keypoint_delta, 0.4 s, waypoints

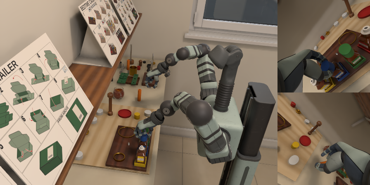R 116 796 1440, 0 100 -1, -96 0 26, 15, tips 13 20 104, 13 58 105, 5 37 62, -8 34 55. L 72 852 1057, 2 100 2, 100 -1 -8, 26, tips 13 -19 104, 20 -58 105, 5 -58 105, -9 -36 47. Base. Camera 977, 3 51 86, 100 -6 0

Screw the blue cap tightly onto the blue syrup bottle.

R500500500505501499497501501t500500500i500500500m500500500r500500500 L500500501473501475530500520t500482495i499509498m500508497r500500500 B500500500
